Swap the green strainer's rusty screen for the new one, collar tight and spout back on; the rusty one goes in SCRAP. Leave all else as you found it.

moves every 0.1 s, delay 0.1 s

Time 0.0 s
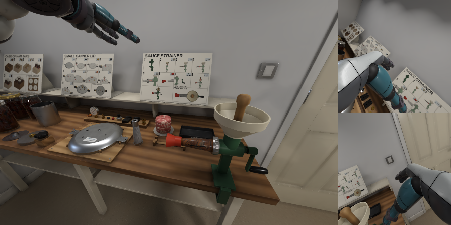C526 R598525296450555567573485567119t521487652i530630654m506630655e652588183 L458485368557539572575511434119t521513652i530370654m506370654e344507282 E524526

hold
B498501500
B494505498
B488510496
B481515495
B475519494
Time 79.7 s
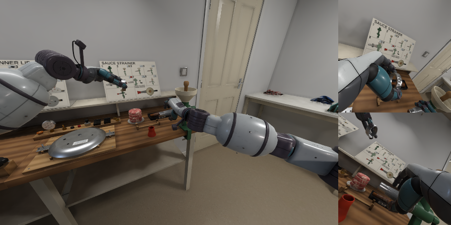C523 R501570406469564570471423557056t521519653i530596655m505595655e627570299 L438526397578550537543500410052t521480653i530406655m506407654e354565272 E496523

hold
hold
R501497498
R503494494 L501501500
R506490489 L504505500497500499500
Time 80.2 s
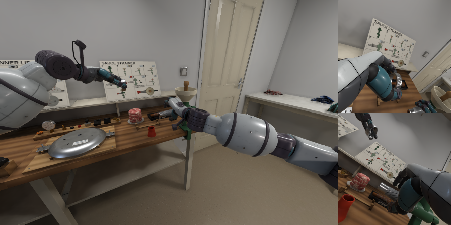C523 R501569406469564570471423557060t521517653i530598655m505598655e627570299 L438526397578550537543500410052t521480653i530406655m506407654e354565272 E496523

R509488484 L509510501494500498500
R516486479499499501500e520488485 L516518502490500495500
R524488475498498503500e528487477 L524527503485500493500
R535491474497496504500 L531536503480500491500
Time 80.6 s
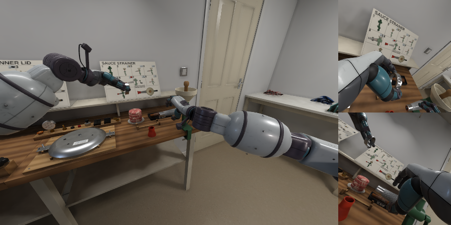C523 R506565398467564569471423557060t521517653i530598655m505598655e632568296 L443532398581549532542488410052t521480653i530406655m506407654e356566274 E496523

R543496476495495505500 L536542504477500490500
R551498484496494505500 L538546505476500489500e522511521
R556498493497493505500 L538547505475500489500e523510521
R559499503497493505500 L537546505475500489500
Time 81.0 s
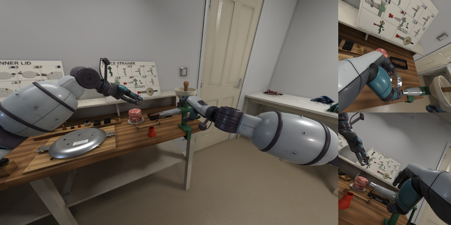C523 R527563389457565563472424559060t522517653i530598655m505598655e651562275 L459552399589543514537450422052t521480653i530406655m506407654e366571284 E496523

R559498511498493505500 L537544504476500489500
R554499514498494504500 L533540504479500491500
R546500513498495504500 L527534503482500493500
R534499509499496503500 L519523502487500495500
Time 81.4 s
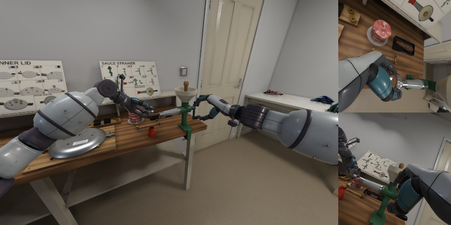C523 R546562393449563558472424558060t521517653i530598655m505598655e658557265 L472566400594533504528426439052t521479653i530406655m506407654e374576290 E496523

R523500506499498502500 L512515501492500496500
R511500502500499501500 L506507500496500498500
L501503500
hold
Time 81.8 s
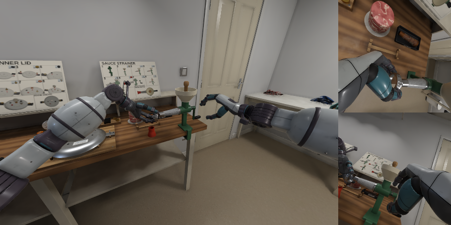C523 R555562395445562556472423558060t522517653i530598655m505598655e661551260 L477572400596528500524418448052t521479653i530406655m506407654e380580293 E496523

L500500500
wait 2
L503499501499499499500
L507499503498498497500t502490498m500502500
L513499506496496495500
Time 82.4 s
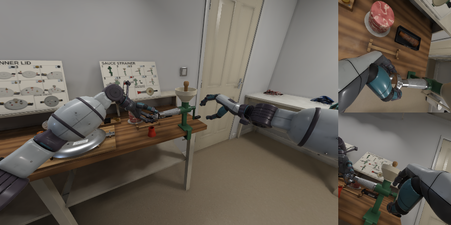C523 R554562395446562556472423558060t522517653i530598655m505598655e661551261 L477572400596528501524418448052t521479653i530406655m506407654e380580293 E496523

L517499509493494494500
L522499511491495493500e516499511
L526499513490496493500
L529500514488498493500
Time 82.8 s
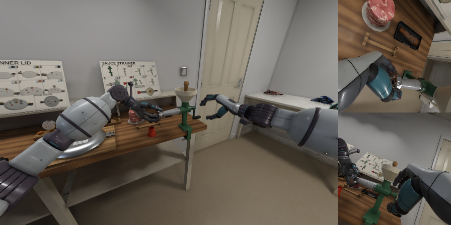C523 R554562395446562556472423558060t522517653i530598655m505598655e661551261 L484571404598520504520412458052t522479653i530406655m506407655e385581296 E496523

L531500515487499494500
L532499516488499494500
L531499515488500495500
L526500512490501496500
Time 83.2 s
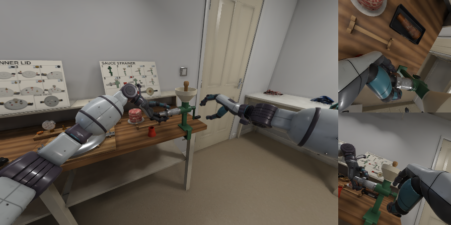C523 R554562395446562556472423558060t522517653i530598655m505598655e661551260 L496571410599511504512404474052t522479653i530406655m506407655e398579304 E496523

L521499510492502497500
L515499509494503498500
L512499507495504498500t500491500
L510499506497504499500
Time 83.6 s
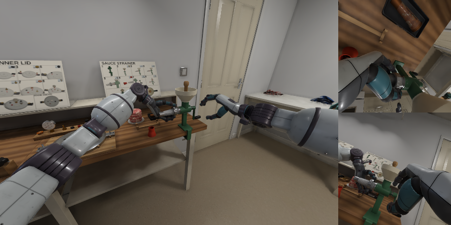C523 R554562395446562556472423558060t522517653i530598655m505598655e661551261 L506570415600507499506401486052t522479653i530406655m506407655e411576310 E496523

L510499505498504500500
L509499504
L508499504499501500500
L506499503
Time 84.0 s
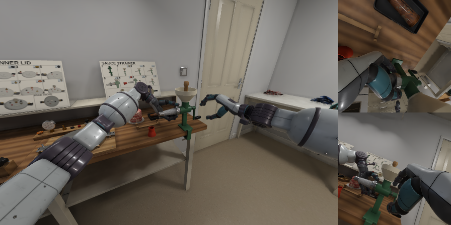C523 R554562395446562556472423558060t522517653i530598655m505598655e661551260 L510570416600506494505401490053t521479653i530406655m506406655e418572313 E496523

L506499503500501500500
L505499502
L504499502
L503499501
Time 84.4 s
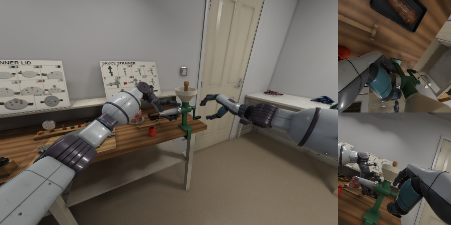C523 R554562395446562556472423558060t522517653i530598655m505598655e661551261 L512570418600505492505401490052t520479653i530406655m506406655e421571314 E496523

Lt504492499
hold
Li499506499m501505499
Lt503494499i499505499m501504499
Lt500498500i500502500m500501500
Lt499500500i500499500m500499500
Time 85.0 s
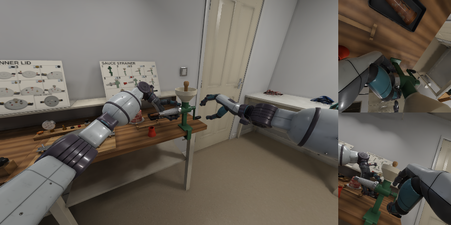C523 R554562395446562556472423558060t522517653i530598655m505598655e661551261 L512570418600505492505401490051t520478653i530408655m506405655e422571314 E496523

Lt500501500
Li500499500
Lt500502500i500499500m500500499
Lt500504500i500497500m500498500
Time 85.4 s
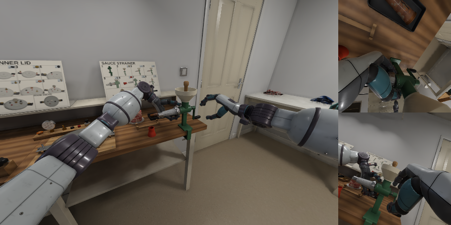C523 R554562395446562556472423558060t522517653i530598655m505598655e661551260 L512570418600505492505401490054t520479653i530406655m506403655e422571314 E496523

Lt500507500i500491500m500494500
Lt501506500m500493500
Lm500494499
Lm500499499
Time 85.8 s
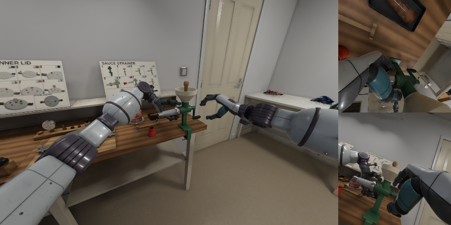C523 R554562395446562556472423558060t522517653i530598655m505598655e661551261 L512570418600505492505401490067t520485653i530398655m506396655e422571315 E496523

Lm500502500
hold
L498502499
L496503498
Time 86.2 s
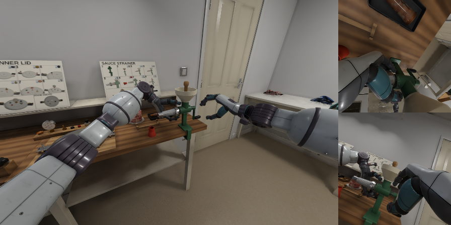C523 R554562395446562556472423558060t522517653i530598655m505598655e661551261 L512570418600505492505401490068t521486653i530397655m506397654e422571315 E496523

L494503497
L495502497
L496502498
hold
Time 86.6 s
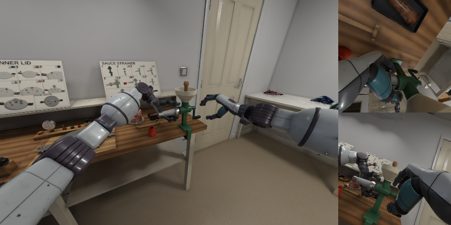C523 R554562395446562556472423558060t522517653i530598655m505598655e661551261 L511571417600505493505401490068t521486653i530397655m506397654e420572314 E496523

hold
hold
Lt501496500i500503500m500504500
Lt501493500i500507500m500507500
Lt500490500i500510500m500510500
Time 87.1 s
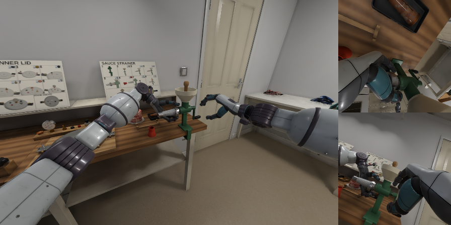C523 R554562395446562556472423558060t522517653i530598655m505598655e661551261 L510571417600505492505401490062t521483653i530400655m506401655e419573314 E496523

Lt500489500i500511500m500511500
Lt500490500i500511500m500499500
Lt500492500i500506500
Lt500502500m500499500
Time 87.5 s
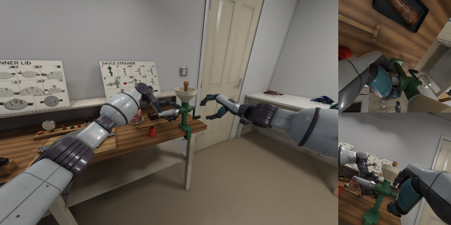C523 R554562395446562556472423558060t522517653i530598655m505598655e661551261 L510571417600505492505401490045t521474653i530412655m506405655e419573314 E496523

Lt500497499i500504499m500507499
Lt501491498i500508498m500510499
Lt502484497i500510498
Li500509498m500505499
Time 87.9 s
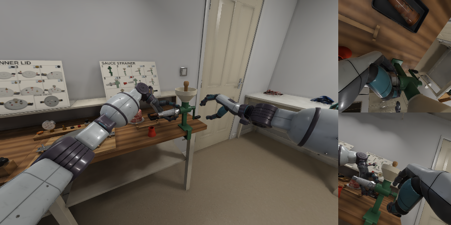C523 R554562395446562556472423558060t522517653i530598655m505598655e661551260 L510571417600505492505401490041t521473653i530414654m505410654e419573313 E496523

Lt501484497i499510498m501507499
Li499510498
hold
Lm500507498
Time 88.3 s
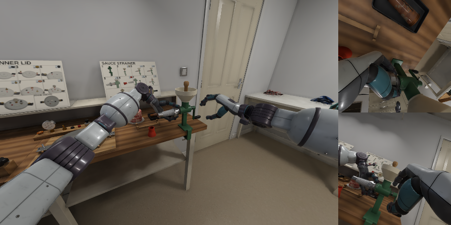C523 R554562395446562556472423558060t522517653i530598655m505598655e661551261 L510571417600506492505401490039t521473653i530415654m505411655e419573314 E496523

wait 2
L501500501
L502500501
L503500501
L504500501
L504500501
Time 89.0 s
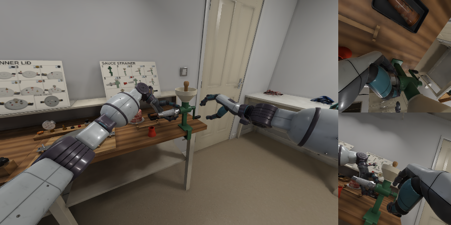C523 R554562395446562556472423558060t522517653i530598655m505598655e661551261 L510571417600506492505401490039t521473653i530415654m505411655e420572314 E496523

L505499502
hold
L505500501
hold
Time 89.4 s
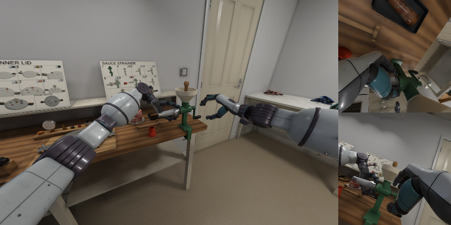C523 R555562395446562556472423558060t522517653i530598655m505598655e661551261 L511571417600506492505401490039t520472653i529415654m505411654e420572314 E496523

hold
L503500501t503483497i500510498m501507498
L501500501501500500500
L501500501t504482497m501508498
L501500501502500501500t503482496e497497500
L502499501504500502500e495497499
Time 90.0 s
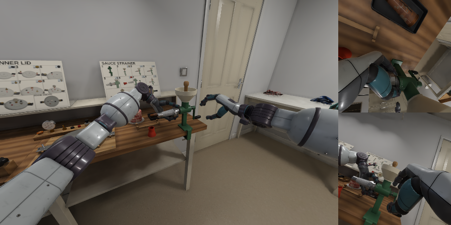C523 R554562395446562556472423558060t522517653i530598655m505598655e661551261 L510571417600506492505401489039t521472653i529416654m505411654e420572314 E496523

L502499501508500503500
L502498500513500505500
L502498500519500508500
L503497500524500511500
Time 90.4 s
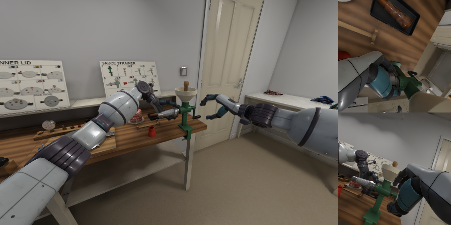C523 R555562395446562556472423558060t522517653i530598655m505598655e661551261 L510571417599516494513405472037t523471653i529416654m505411655e415572312 E496523

L503496500528500513500
L504496499530500514500e476500491
L504497498531500514500e475500490
L505498497531501514500t500486497i500509498m500508498e477502490
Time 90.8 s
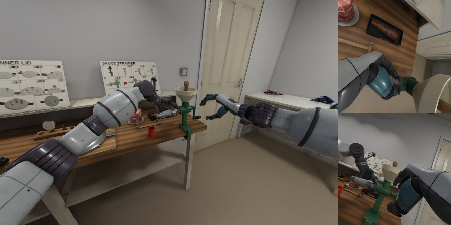C523 R555562395446562556472423558060t522517653i530598655m505598655e661551261 L510569418594535505530428437027t523466652i529419654m506417653e405572309 E496523

L506501497531501514500t498493499i500505499m500502500e480506490
L507502497530500514500t496499500i500501500m500500501e483507491
L507503497530500514500t494501501i501498501e485508491
L507505497530500514500t497500500i500499500e488512491
